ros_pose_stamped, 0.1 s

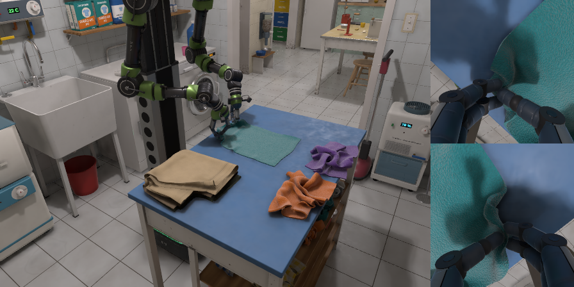R 330 -54 894, -3 -1 -100, -65 -76 2, 0, tips 0 -6 141, 12 9 144, -12 10 144. L 320 108 895, -3 1 -100, 70 -71 -3, 0, tips 0 2 140, 12 -8 144, -12 -4 143. Base. Camera 1110 -1167 1638, -51 70 -51, 82 57 -3
right_pose: {position: {x: 0.3304, y: -0.0538, z: 0.8939}, orientation: {x: 0.938, y: -0.346, z: -0.012, w: 0.008}}
right_gripper: {position: 0.0000}
right_thumb: {thumb_x: 0.0000, thumb_y: -0.0064, thumb_z: 0.1410}
right_index: {index_x: 0.0115, index_y: 0.0095, index_z: 0.1443}
right_middle: {middle_x: -0.0115, middle_y: 0.0098, middle_z: 0.1441}
left_pose: {position: {x: 0.3198, y: 0.1079, z: 0.8946}, orientation: {x: -0.925, y: -0.380, z: 0.014, w: 0.011}}
left_gripper: {position: 0.0000}
left_thumb: {thumb_x: 0.0000, thumb_y: 0.0022, thumb_z: 0.1401}
left_index: {index_x: 0.0115, index_y: -0.0083, index_z: 0.1445}
left_middle: {middle_x: -0.0115, middle_y: -0.0041, middle_z: 0.1427}
base: {forward: 0.0000, left: 0.0000, turn_left: 0.000}

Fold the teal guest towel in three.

right_pose: {position: {x: 0.3356, y: -0.0548, z: 0.9096}, orientation: {x: 0.938, y: -0.346, z: -0.024, w: 0.013}}
right_thumb: {thumb_x: 0.0000, thumb_y: 0.0148, thumb_z: 0.1279}
right_index: {index_x: 0.0115, index_y: -0.0091, index_z: 0.1352}
right_middle: {middle_x: -0.0115, middle_y: -0.0091, middle_z: 0.1348}
left_pose: {position: {x: 0.3252, y: 0.1079, z: 0.9112}, orientation: {x: -0.926, y: -0.377, z: 0.020, w: 0.010}}
left_thumb: {thumb_x: 0.0000, thumb_y: -0.0179, thumb_z: 0.1281}
left_index: {index_x: 0.0115, index_y: 0.0127, index_z: 0.1345}
left_middle: {middle_x: -0.0115, middle_y: 0.0101, middle_z: 0.1354}
base: {forward: -0.0001, left: 0.0001, turn_left: 0.000}
